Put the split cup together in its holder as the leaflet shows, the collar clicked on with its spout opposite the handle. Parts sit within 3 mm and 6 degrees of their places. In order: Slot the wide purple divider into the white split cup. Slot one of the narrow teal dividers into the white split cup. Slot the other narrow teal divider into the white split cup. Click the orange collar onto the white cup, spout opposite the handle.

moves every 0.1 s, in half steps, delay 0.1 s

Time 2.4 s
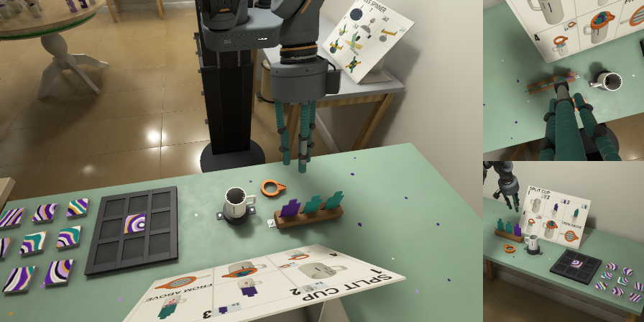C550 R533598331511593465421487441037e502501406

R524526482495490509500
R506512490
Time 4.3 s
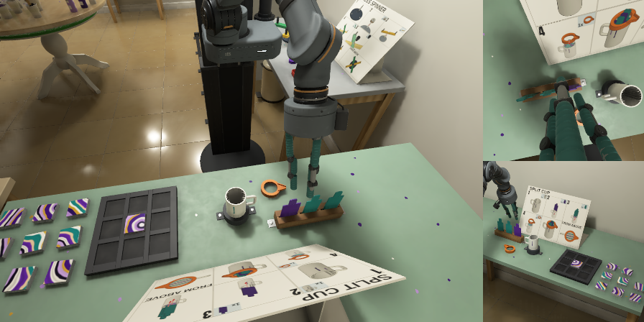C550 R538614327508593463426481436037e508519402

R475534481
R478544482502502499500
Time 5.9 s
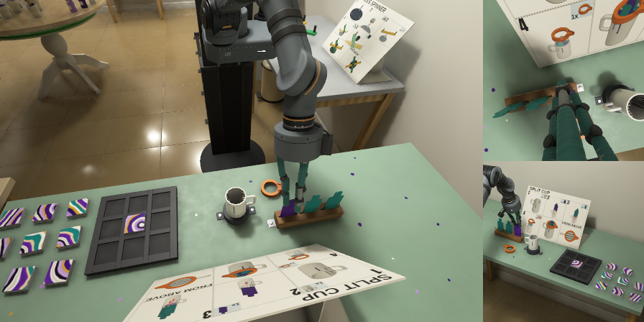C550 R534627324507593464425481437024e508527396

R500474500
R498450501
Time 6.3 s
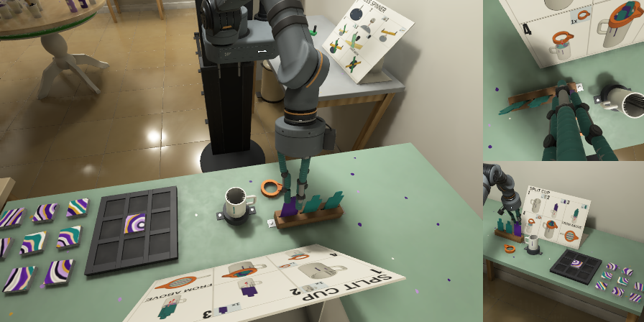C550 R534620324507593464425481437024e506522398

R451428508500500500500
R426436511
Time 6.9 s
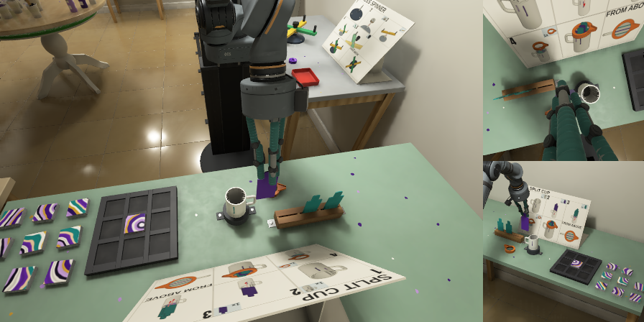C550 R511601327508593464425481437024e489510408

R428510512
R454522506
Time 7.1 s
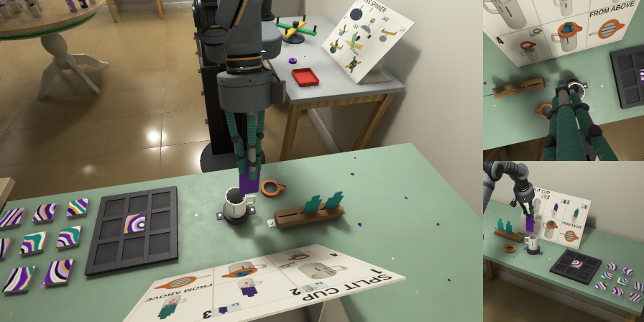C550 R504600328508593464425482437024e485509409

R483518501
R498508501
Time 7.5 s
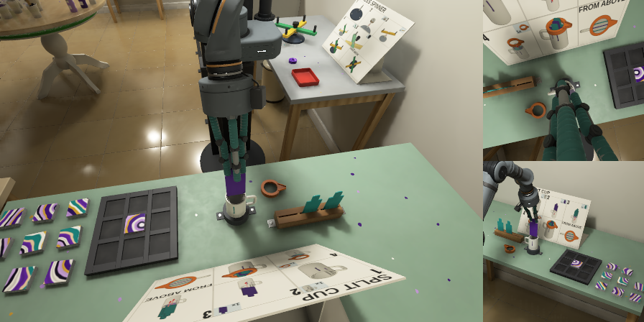C550 R498603329508593464425482436024e482510408

R498504501498502501500
R500512500
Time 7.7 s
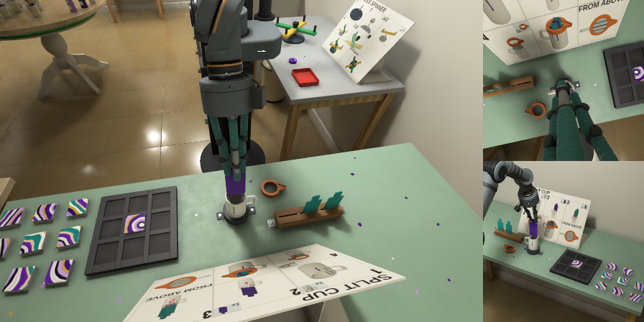C550 R498603329508593464425482437024e482510409

R503516501498500501500
R501518502
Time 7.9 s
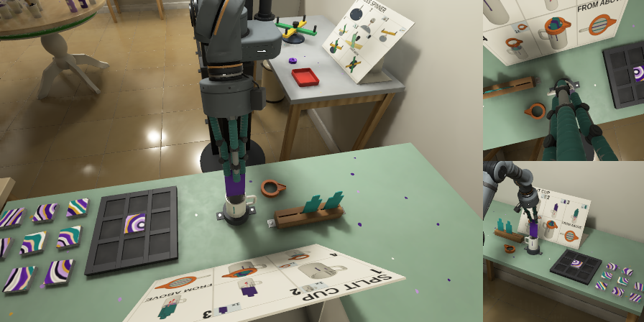C550 R498604329507593463424481437024e482510409

R498526501
R497536499
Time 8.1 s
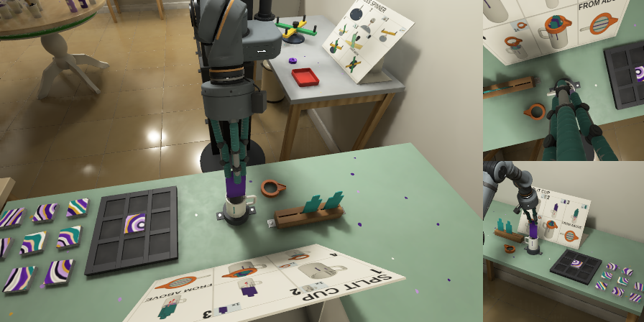C550 R498606330507593463425481437024e482510408

R499550498
R500560500
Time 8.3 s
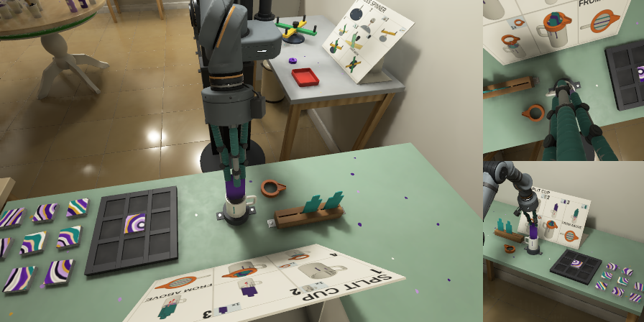C550 R498610330507593463424481437024e482511407

R500560500498500501500
R501554502
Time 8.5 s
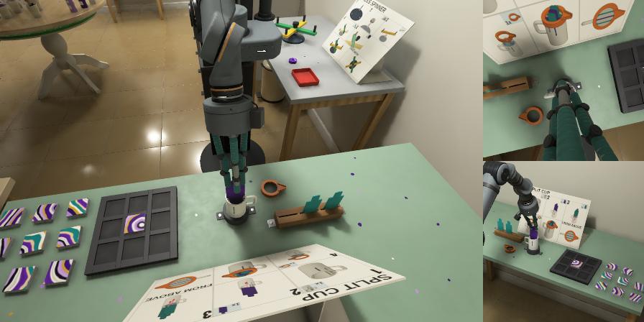C550 R498619330507593463424481437024e483515403

R501542502
R500530500
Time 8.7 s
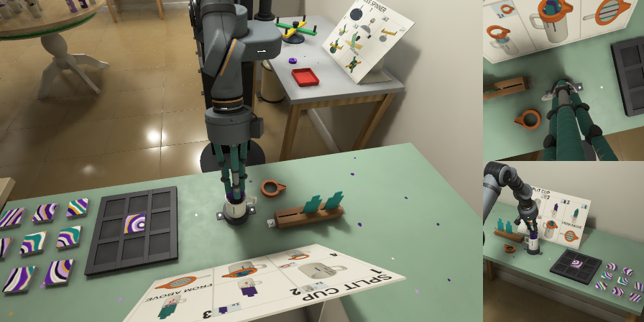C550 R498623330507593463425480437024e483517402

R500514500
hold
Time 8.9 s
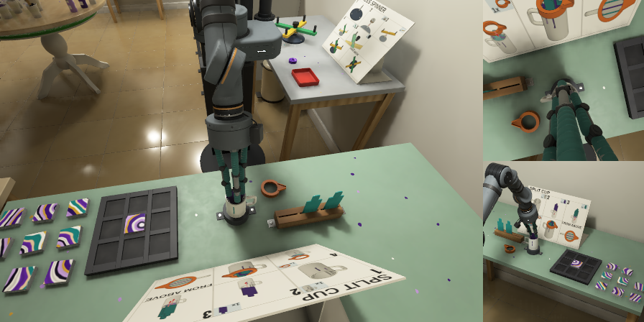C550 R498627330507593463425480437024e484518400

hold
R500500500500500500513
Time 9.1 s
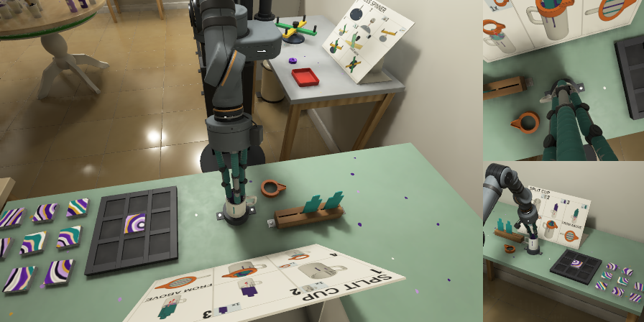C550 R498627330507593463425480437024e484519400

hold
hold
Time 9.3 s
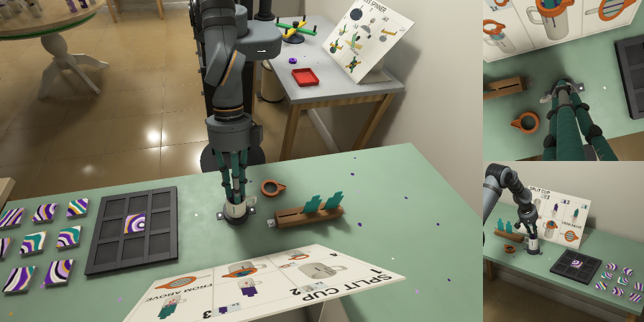C550 R498627330507593463425480437024e484519400

hold
hold
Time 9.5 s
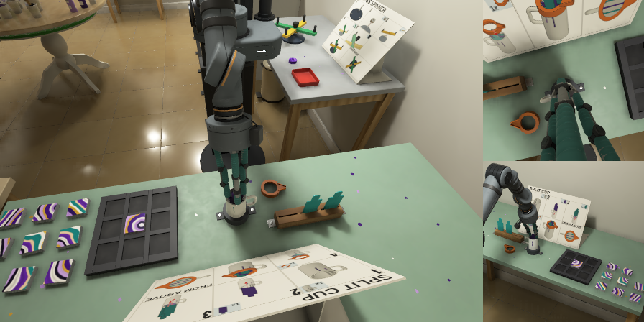C550 R498627330507593463425480437036e484519400

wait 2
R500498500
R500484500
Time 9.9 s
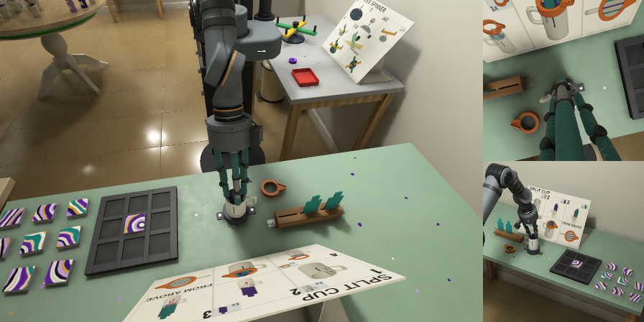C550 R498627330507593463425480437037e484519400

R500462500
R513444498
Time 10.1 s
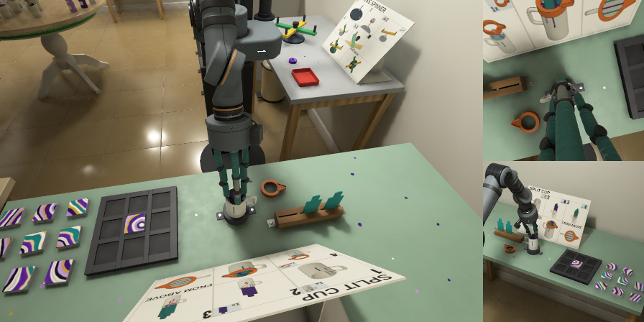C550 R498626330507592463425480437037e484518401

R532434498
R561448497
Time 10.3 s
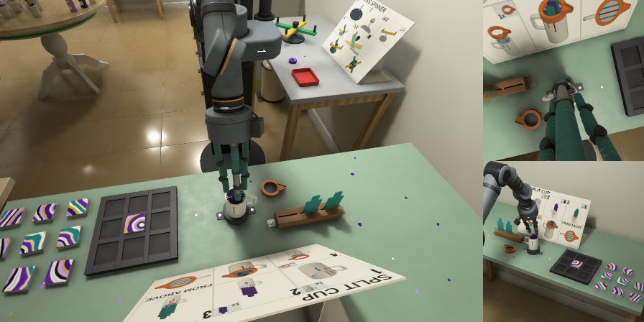C550 R498620329507592462424480437037e484515403

R586476494503500501500
R600496492
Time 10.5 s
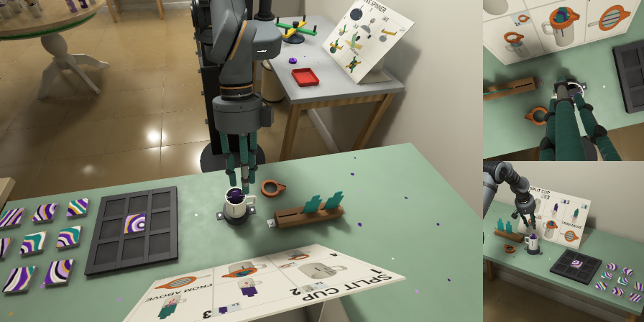C550 R504613329507592462425480437037e487513405

R602502491
R601500494
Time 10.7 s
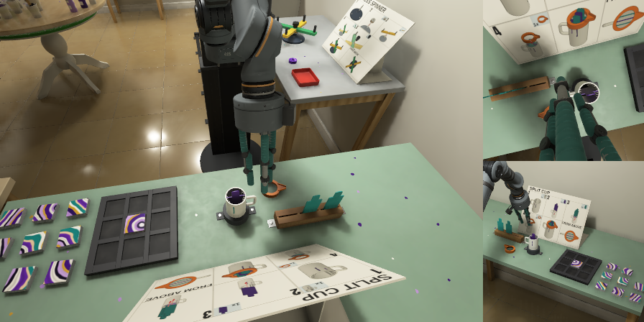C550 R516613329507593464425481437037e495514404

R601498494
R601504494
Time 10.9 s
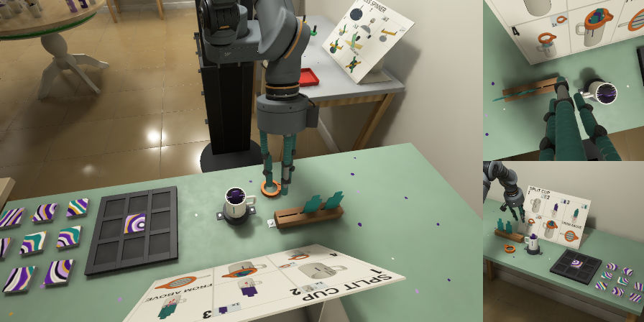C550 R527613328507593464425481437037e502515403

R597514494
R577530494499500498500
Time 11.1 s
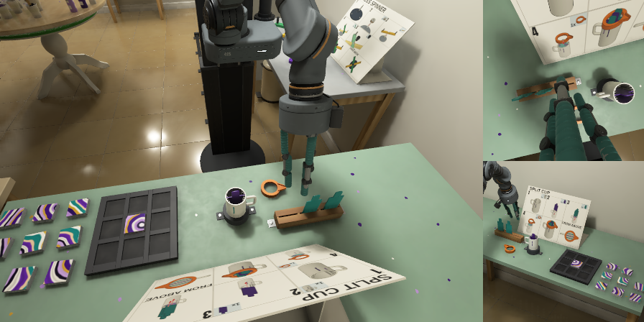C550 R540613328506593464425481437037e513519401

R545554496
R517562499
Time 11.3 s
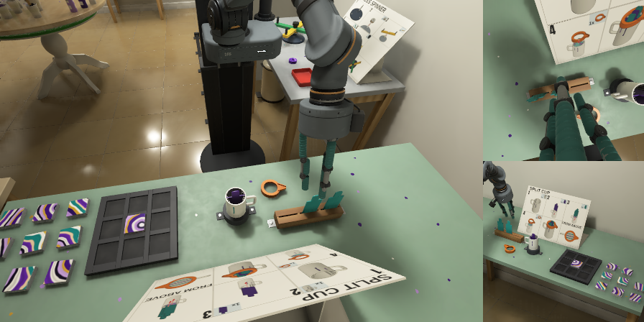C550 R547616327507593464425481437037e516521401

R504552498
R500532500
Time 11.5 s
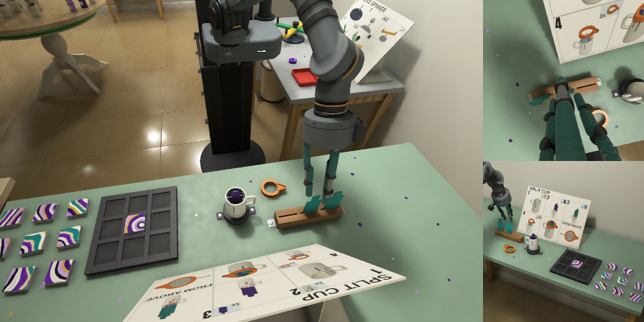C550 R549623327507593464424481437037e519525399

R498514501
hold
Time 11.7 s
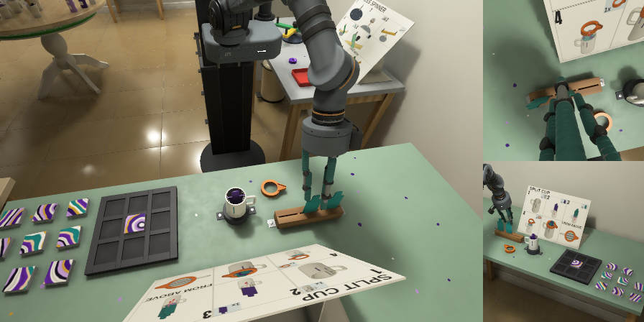C550 R549627327507593464424481437037e519527398

hold
hold
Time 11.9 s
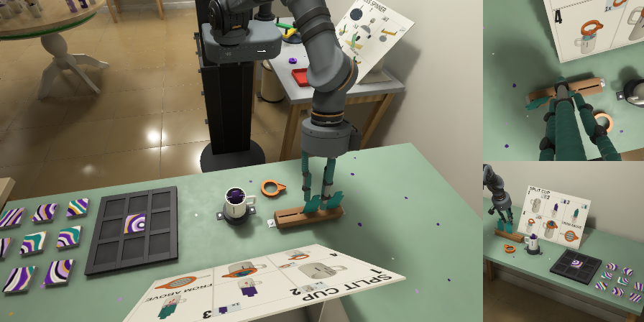C550 R549627327507593464424481437037e519527397

R500500500500500500482
hold
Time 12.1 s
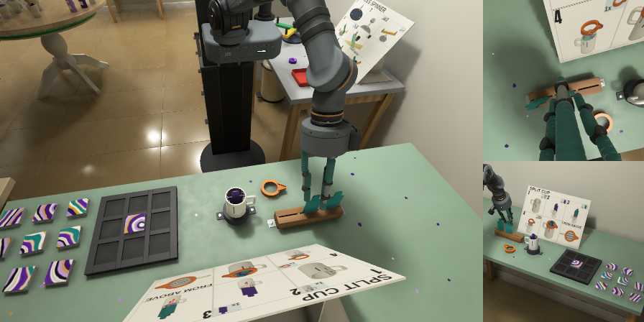C550 R549627327507593464424481437037e519527397

hold
hold
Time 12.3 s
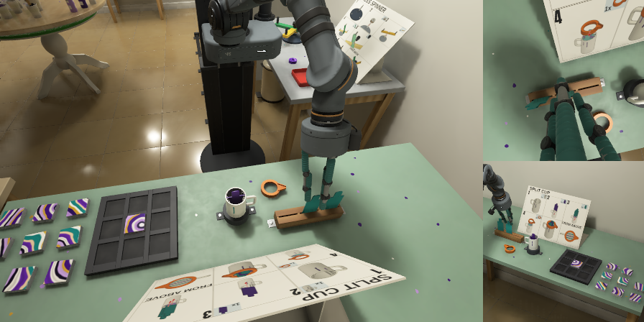C550 R549627327507593464424481437030e519527397

hold
hold
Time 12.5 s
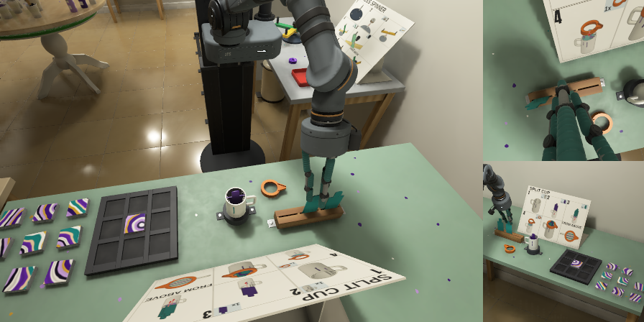C550 R549627327507593464424481437024e519527397

R500486500500500500494
R500464500
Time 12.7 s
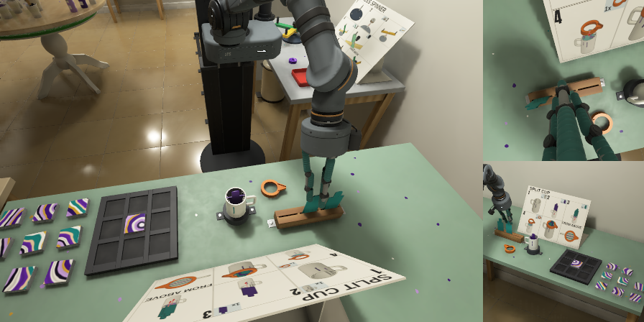C550 R549627327507593464424481437024e519526398

R495442503
R484430503
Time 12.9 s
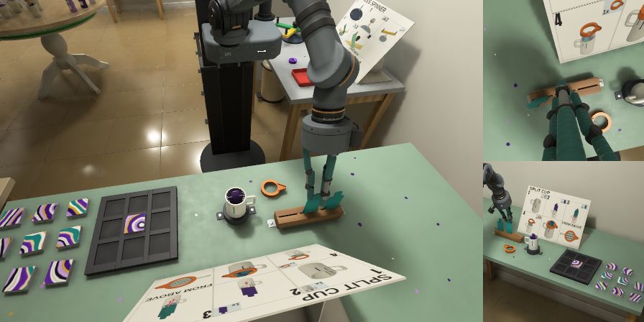C550 R549624327507593463425481437024e518525399

R460432504
R430442507
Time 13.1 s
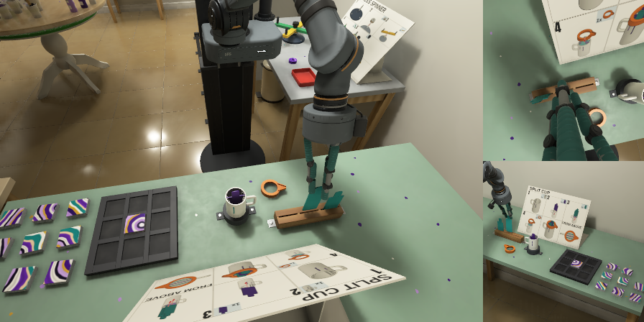C550 R548616327507593463425481437024e516521401

R413448508
R408450511
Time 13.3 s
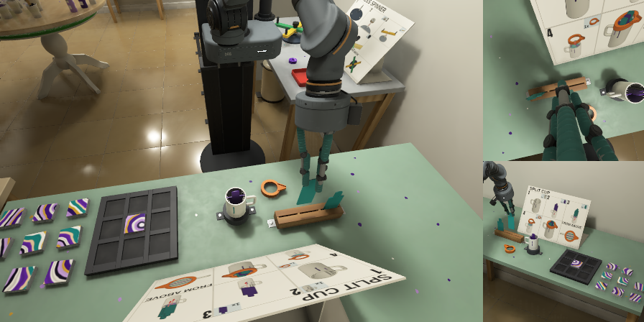C550 R541609328507593463424481437024e511516403

R409452513
R408454511e432476526
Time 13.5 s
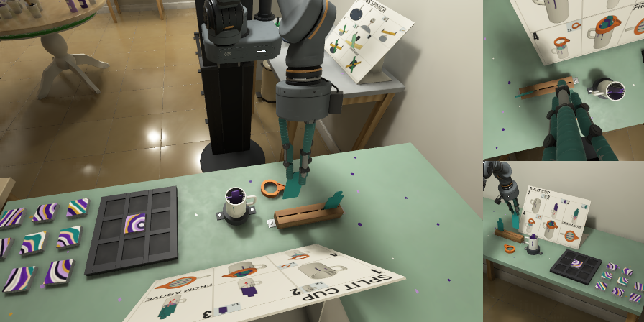C550 R530604329508593463424481437024e504512406

R405464510
R401476510
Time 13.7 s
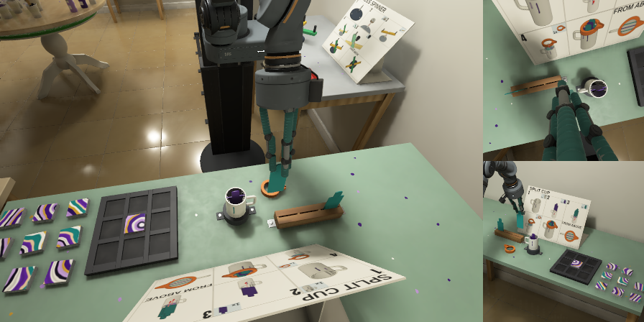C550 R520599330507593463424481437024e496509409

R405494510
R418514510
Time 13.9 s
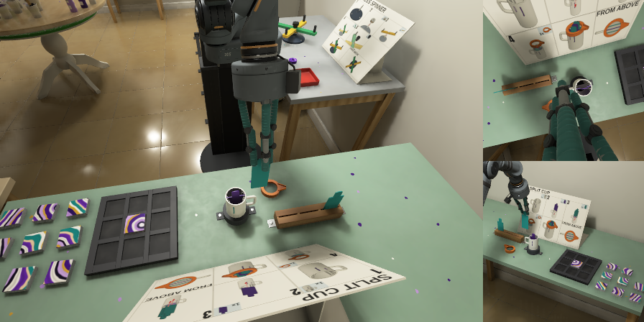C550 R509596331507593463424481437024e489507412

R445530506
R477538502
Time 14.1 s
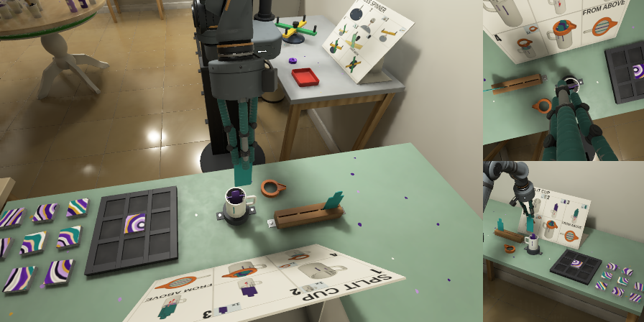C550 R500597332508593463424481437024e483506413

R496532500
R500516500
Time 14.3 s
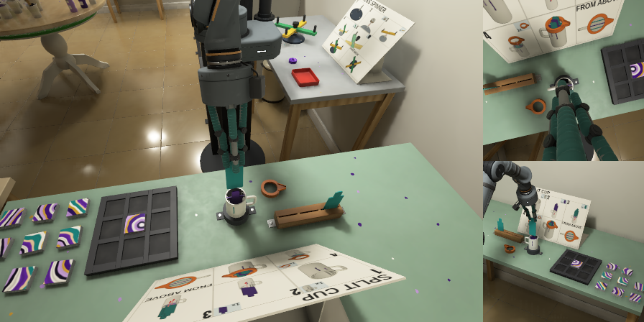C550 R497602332508593464424482437024e482508411

hold
hold
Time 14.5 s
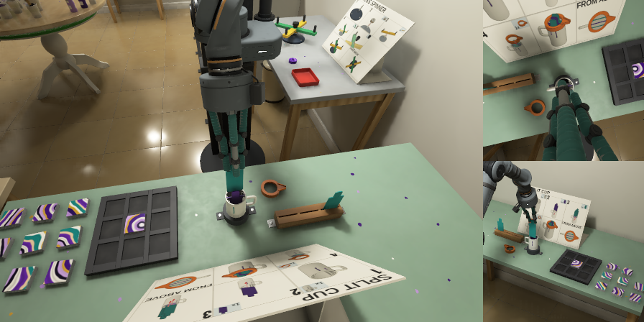C550 R497603332507593464424481437024e482508411

hold
R502506499
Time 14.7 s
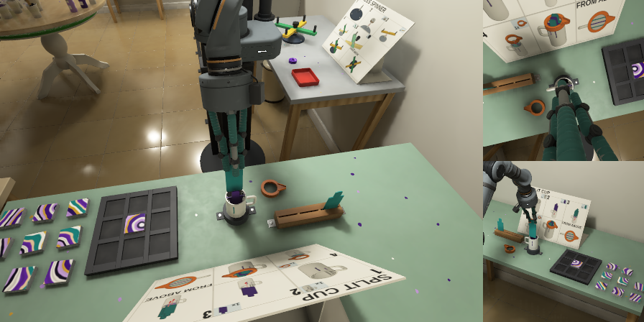C550 R497603332507593464424481437024e482508411

R502512499
R500516500
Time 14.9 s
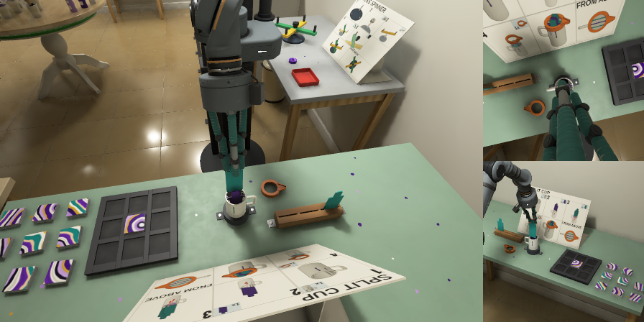C550 R497603332507593464424481437024e482508411

R500518500497500499500
R500526500
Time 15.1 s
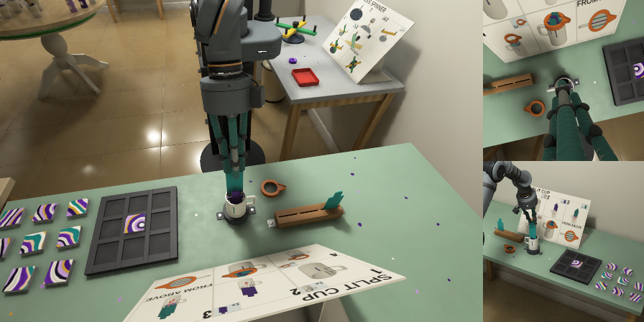C550 R497605332507593464424481437024e482508410

R500536500500500500500
R499550498
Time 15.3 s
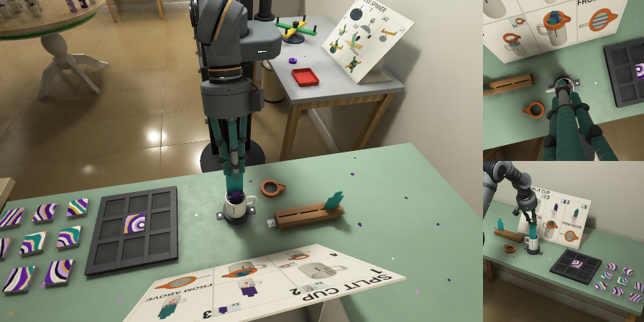C550 R497608332508592463424481437024e482509410

R499560498
R500560500
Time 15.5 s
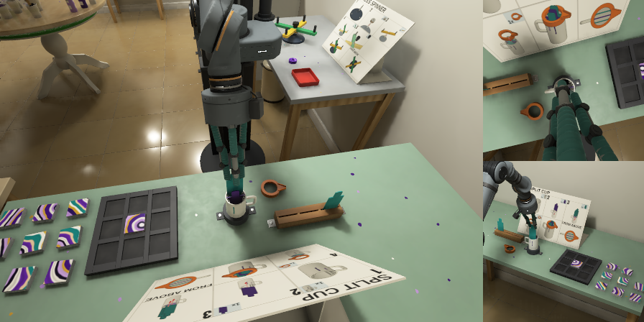C550 R497615332507593463424481437024e482513405

R501554502
R500542500
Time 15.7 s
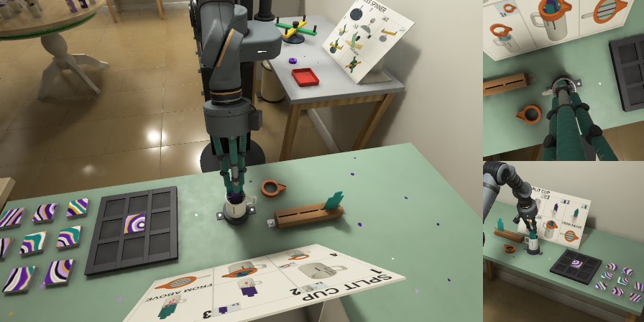C550 R497622332507593463424481437024e483515403

R500530500
R500514500
